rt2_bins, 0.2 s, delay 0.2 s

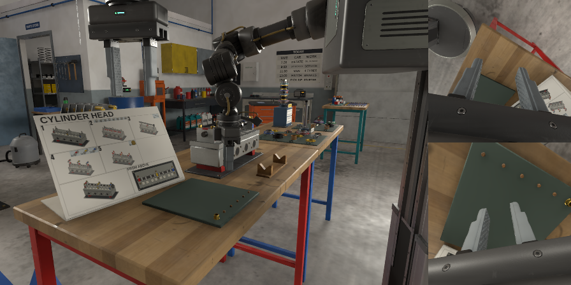R 383 -110 102, 0 0 -100, -43 90 0, 30. L 447 281 335, 0 1 -100, 100 5 0, 48. Base. Camera 196 679 343, 27 -94 -21, -96 -28 0

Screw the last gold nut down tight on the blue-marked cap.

0 127 163 118 128 128 148 185 128 128 128 128 128 128 145 128 128 128
